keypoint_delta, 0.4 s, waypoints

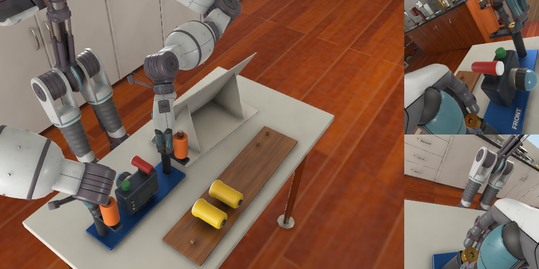R -303 928 667, 0 100 0, -33 0 94, 23, tips 21 35 153, 34 79 155, 9 78 154. L -126 928 907, 0 100 0, -19 0 98, 22, tips 22 -36 153, 33 -78 154, 9 -79 155. Base. Camera 1080, 0 70 71, 100 0 0

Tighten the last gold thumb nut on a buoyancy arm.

R499500499485500519517501482t504534488i498486494m499486494 L500500500514499482486500520t503463486i498517494m499518492 B500500500
